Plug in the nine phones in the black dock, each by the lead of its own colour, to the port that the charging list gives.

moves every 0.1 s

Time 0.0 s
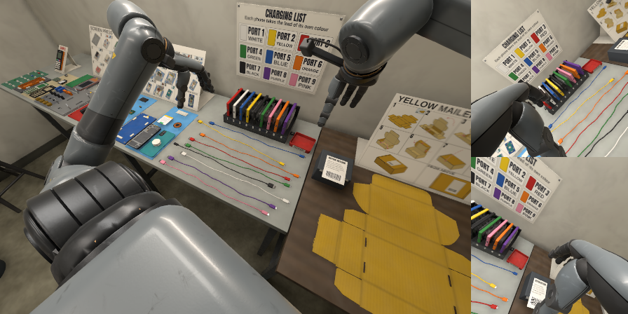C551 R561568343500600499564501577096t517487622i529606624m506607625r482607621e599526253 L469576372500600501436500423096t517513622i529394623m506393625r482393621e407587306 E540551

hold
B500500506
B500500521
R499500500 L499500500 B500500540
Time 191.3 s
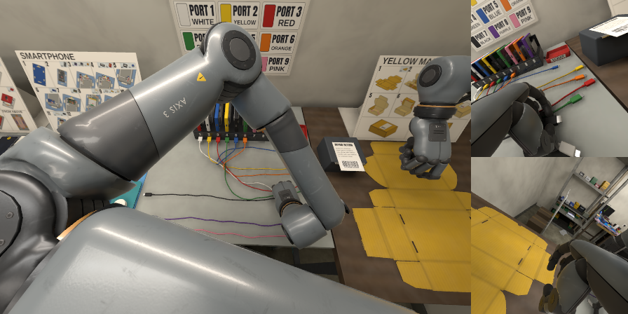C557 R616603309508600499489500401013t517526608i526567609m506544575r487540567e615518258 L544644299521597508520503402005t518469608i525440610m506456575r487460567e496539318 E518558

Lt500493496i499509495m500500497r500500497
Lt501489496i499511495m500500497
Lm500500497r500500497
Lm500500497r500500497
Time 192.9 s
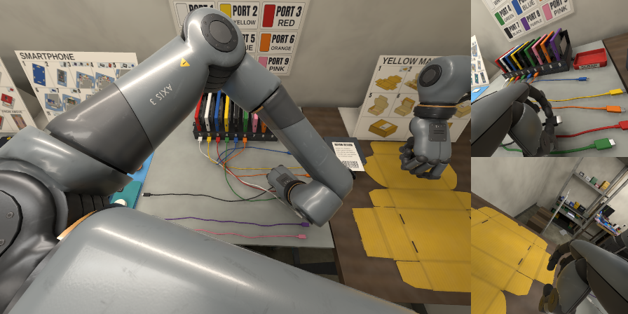C557 R616603309508600499489500401013t517526608i526567609m506544575r487540567e615518258 L540636310517598514552503415003t517468608i525442610m506455563r487458557e489537322 E518558

L489494523500476501500
L489495522501476500500
L489496523501475500500
L488497523500475500500
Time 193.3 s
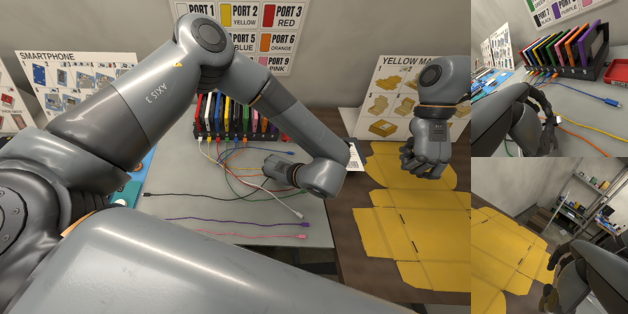C557 R616603309508600499489500401013t517526608i526567609m506544575r487540567e615518258 L534633321509598520583504444003t517468608i525442610m506455563r487458557e485539325 E518558

L487498522500475500500
L486499522500476501500
L486500521500476501500
L485502521501476500500
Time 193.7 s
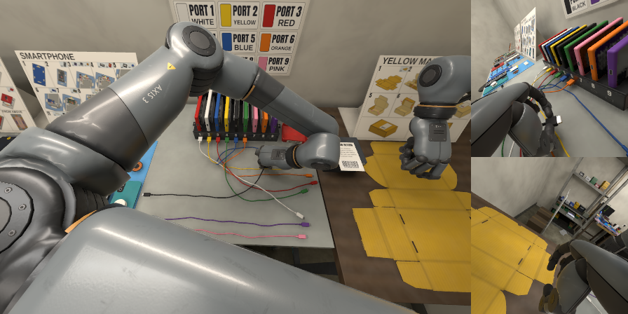C557 R616603309508600499489500401013t517526608i526567609m506544575r487540567e615518258 L528633331500598521597505478003t517468608i525442610m506455563r487458557e481543327 E518558

L484505520501476500500
L484508518500477500500
L485512517500479500500
L488514517500484500500
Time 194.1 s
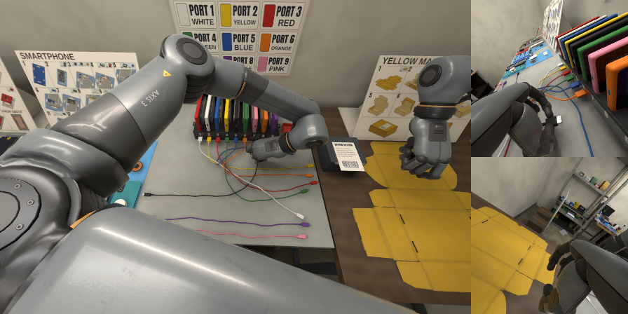C557 R616603309508600499489500401013t517526608i526567609m506544575r487540567e615518258 L521636339493598520599505513003t517468608i525442610m506455563r487458557e476548329 E518558

L491514517500490500500
L495511516
L497508514
L499504510
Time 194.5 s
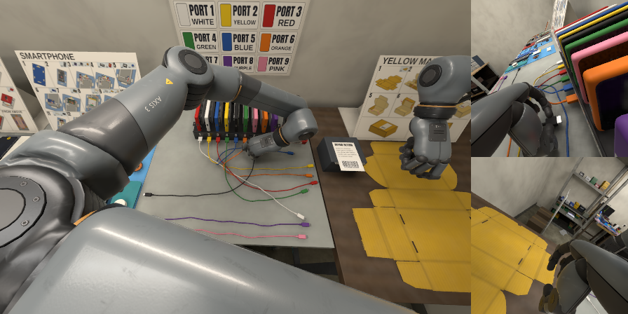C557 R616603309508600499489500401013t517526608i526567609m506544575r487540567e615518258 L518641346491598519598505522003t517468608i525442610m506455563r487458557e476552328 E518558

L500501507
hold
L500500501
hold
hold
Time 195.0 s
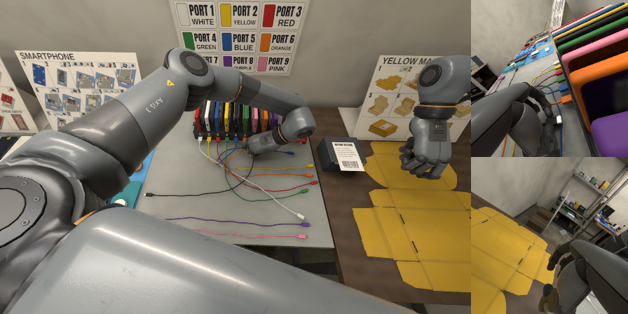C557 R616603309508600499489500401013t517526608i526567609m506544575r487540567e615518258 L518642348491598520598505521003t517468608i525442610m506455563r487458557e476553328 E518558

L500499505
L500498510500500501500
L501497511
L501498510499501501500
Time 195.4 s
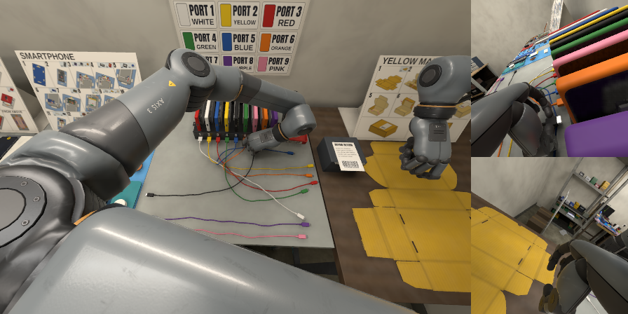C557 R616603309508600499489500401013t517526608i526567609m506544575r487540567e615518258 L518641351490598519598506521003t517468608i525442610m506455563r487458557e477553328 E518558

L500499508
L500499506
L500499505
L500500504
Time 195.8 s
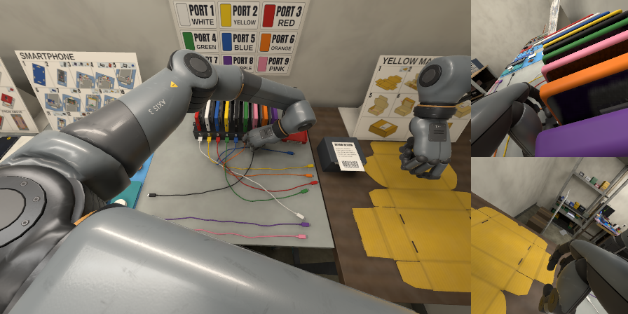C557 R616603309508600499489500401013t517526608i526567609m506544575r487540567e615518258 L518640354489598519598507520003t517468608i525442610m506455563r487458557e478553328 E518558

L500500503
L500500503
L500500504
L500500505
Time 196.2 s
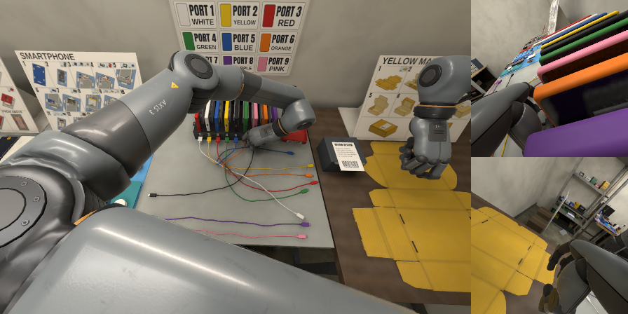C557 R616603309508600499489500401013t517526608i526567609m506544575r487540567e615518258 L519641355489598519598507520003t516468608i525442610m506455563r487458557e478554328 E518558

L500500506
L500500506
L500500507
L500500508
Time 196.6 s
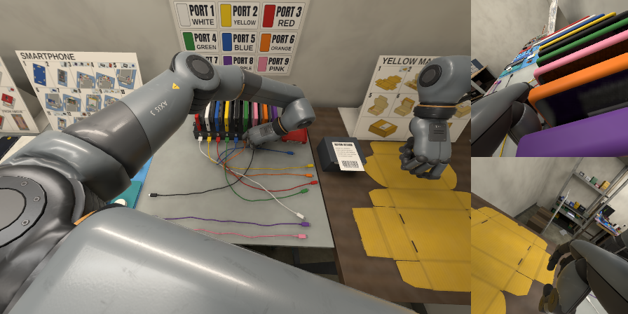C557 R616603309508600499489500401013t517526608i526567609m506544575r487540567e615518259 L519640357489598518598507520002t514467608i525442610m506455563r487458557e479554328 E518558

L500500509
L500500509
hold
L500501506
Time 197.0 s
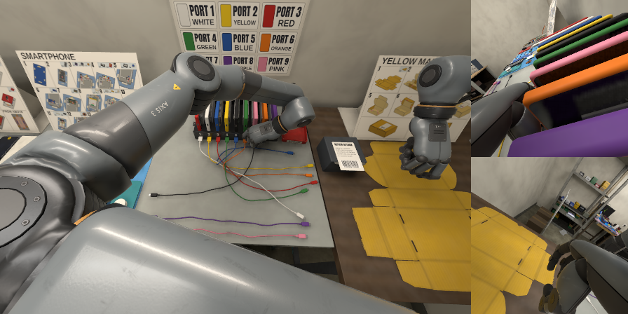C557 R616603309508600499489500401013t517526608i526567609m506544575r487540567e615518259 L519640358489598518598507520002t513467607i525442610m506455563r487458557e479554328 E518558

hold
Lt509482490i499519486r500499499
Lt507486493i499515490
L500500502t502495498i499506497r500500501
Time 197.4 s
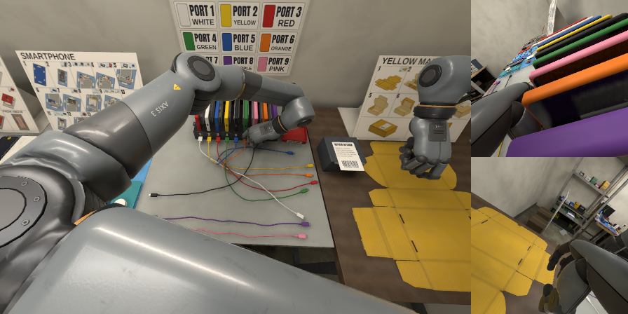C557 R616603309508600499489500401013t517526608i526567609m506544575r487540567e615518259 L519640358489598519598507520002t513467607i525442610m506455563r486457556e479554328 E518558

L500500501t499500500i500499500r500501501
L500500500t499501500
Lt500503500i500498500
Lt500504500i500497500
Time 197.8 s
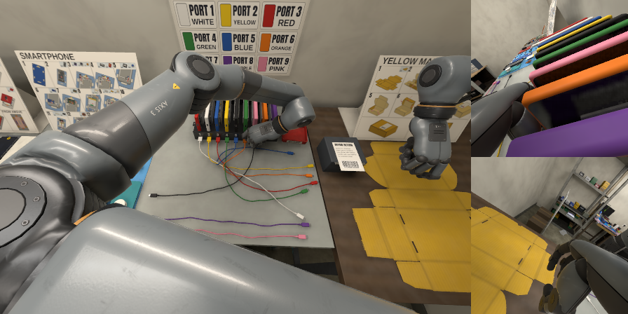C557 R616603309508600499489500401013t517526608i526567609m506544575r487540567e615518258 L519640358489598519598507520003t512468607i525441610m506455563r487458557e479554327 E518558

Lt501505500i501493500m500500502r500500501
Lt503502500i501495499m500501506r500501505
Lm500500506r500502506
L500500499t503500500i500500499m500500506r500501506
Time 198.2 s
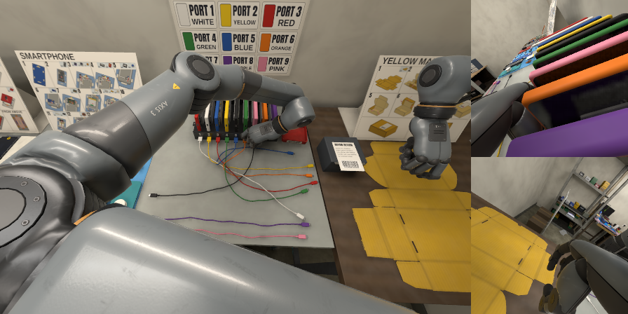C557 R616603309508600499489500401013t517526608i526567609m506544575r487540567e615518258 L519640358489598519598507520010t515472607i526435609m506456568r487459562e479554327 E518558

L500501492503504500500t502500500m500500506r500500504
L499503483506507499500r500500503
L498503481507508498500m500500503
L499503484506507498500
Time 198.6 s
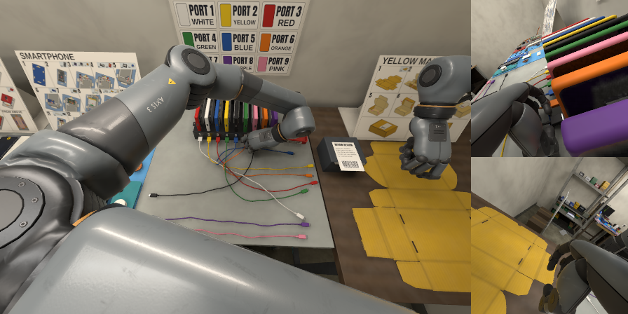C557 R616603309508600499489500401013t517526608i526567609m506544575r487540567e615518258 L519641353493596526599504512009t517472607i526436609m506456574r487460566e477551328 E518558

L500501491504504499500r500500501
L500500497501502500500
hold
hold
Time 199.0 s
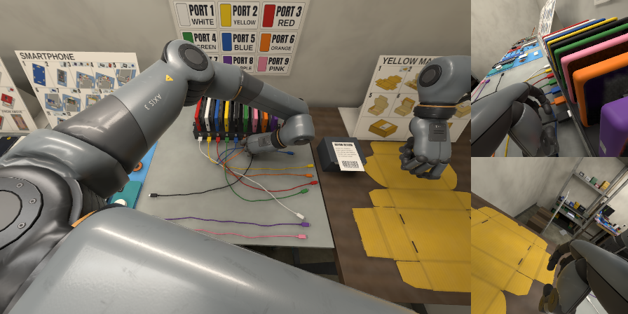C557 R616603309508600499489500401013t517526608i526567609m506544575r487540567e615518258 L519641351495595530600503508010t517472607i526436609m506456574r487460567e476550329 E518558

L500501501
L500502501t501498500i500502500
Lt501496500i500505500
Lt500496500
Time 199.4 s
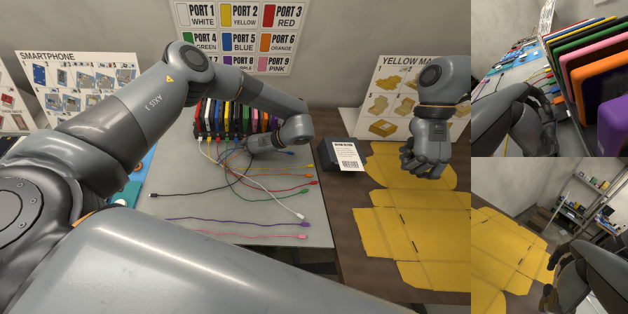C557 R616603309508600499489500401013t517526608i526567609m506544575r487540567e615518258 L519642351495595530600503508008t517471607i525436609m506456574r487460567e476550329 E518558

Li500505500
Lt500498500i500505500
L500500500t500498500i499505500
Lt500497500i499505500
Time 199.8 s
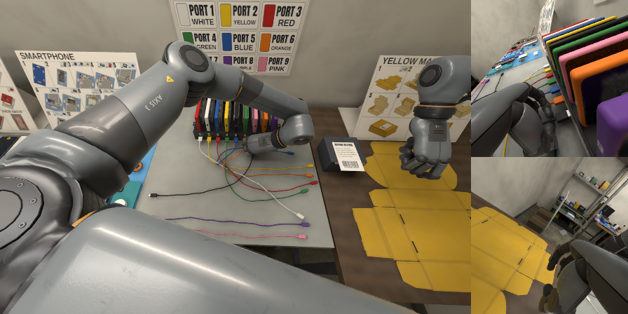C557 R616603309508600499489500401013t517526608i526567609m506544575r487540567e615518258 L519642351495595530600503508001t517467607i525443609m506456574r487460567e476550328 E518558

Lt500497500i500505500
Lt500496500i500504500
Lt500496500i500505499
L500500501t500496500i500505499
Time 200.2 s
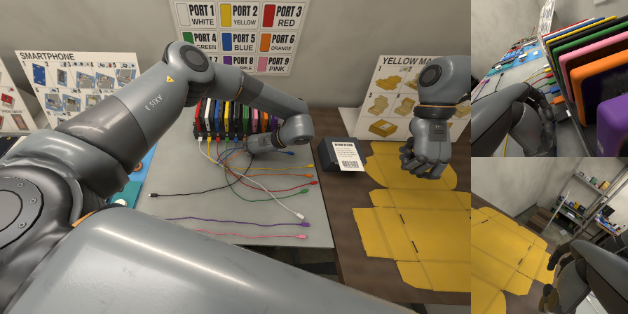C557 R616603309508600499489500401013t517526608i526567609m506544575r487540567e615518258 L519642351495595530600503508000t517463608i524449609m506456574r487460567e476550328 E518558

L500500502t500495500
L500500504t500499499i500501499
L500500506t501496498i500504497r500500499
L500500507t502493496i500507495m500500497r500500497
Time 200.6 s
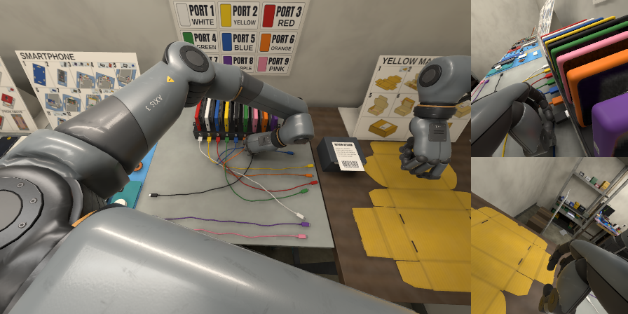C557 R616603309508600499489500401013t517526608i526567609m506544575r487540567e615518258 L519642352495595529600503508000t516463608i524449610m506456574r487460567e476550329 E518558

L500500508t502491495i499509494
L500500510m500500497r500500497
L500500512t502491496m500500497r500500497
L500500513m500500497r500500497
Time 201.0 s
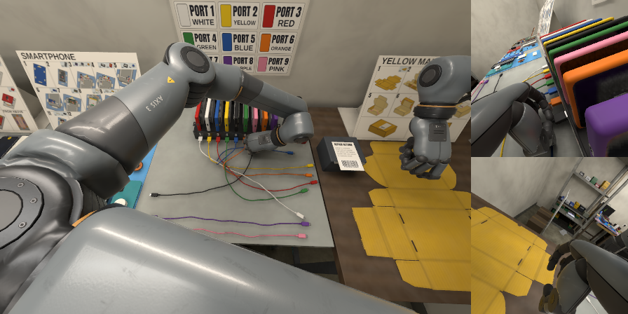C557 R616603309508600500489500401013t517526608i526567609m506544575r487540567e615518259 L519642354495595530600503508000t517462607i524450609m506456571r487460563e477551329 E518558

Lm500500497r500500497
Lm500500497r500500497
Lm500500497
Lm500500497r500499498
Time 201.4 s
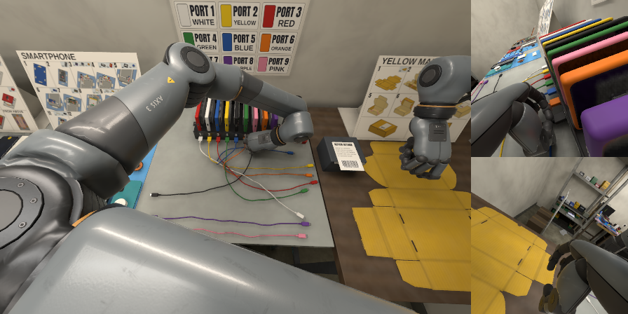C557 R616603309509600500489501401013t517526608i526567609m506544575r487540567e615518259 L519642354495595529600503508000t517461608i524449609m506456567r487460559e477551329 E518558

Lt502492496
L500500505t502496497i500503497m500500501r500500501
L499500500t501504499i501494499m500500506r500501505
L500500499t500510501i501487500m500501508r500500507
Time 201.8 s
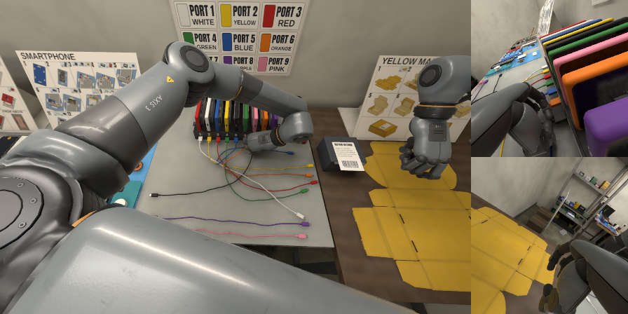C557 R616603309508600499489500401013t517526608i526567609m506544575r487540567e615518259 L519642353495595530600503508000t517462607i524448608m506456567r487460560e476550329 E518558

L500499499t501502501i501495501m500501508r500500506
L500495496t500504501i500494501r500500504
L499490492499499500500t500505500i500495500
L496485483499497500500m500499500
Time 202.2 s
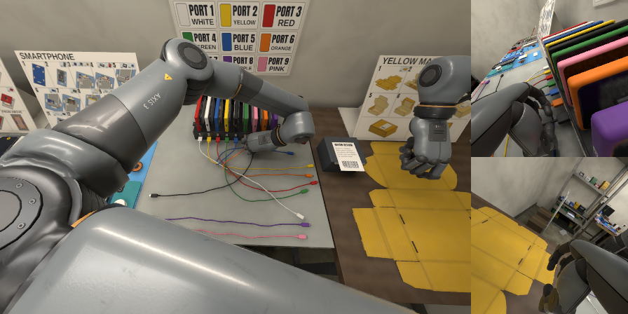C557 R616603309508600499489500401013t517526608i526567609m506544575r487540567e615518258 L519640352495595530600503508003t517467608i525439609m506457575r487460566e476549329 E518558

L492481475500493500500
L487481469500487500500
L481484466499481500500
L475489466498478499500
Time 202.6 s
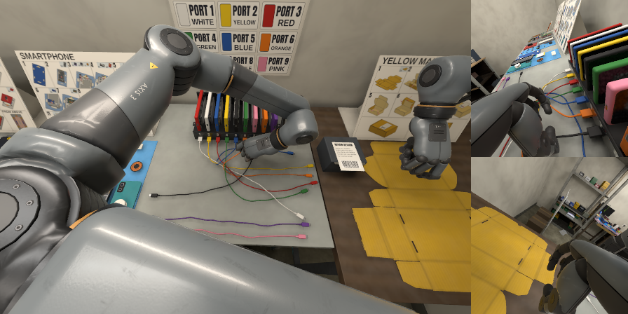C557 R616603309508600499489500401013t517526608i526567609m506544575r487540567e615518258 L513632339491596528597502526010t517472608i526435609m506456575r487460567e469545331 E518558

L470492468498477499500
L467494470499476500500
L465497472499476500500
L464498473498476499500
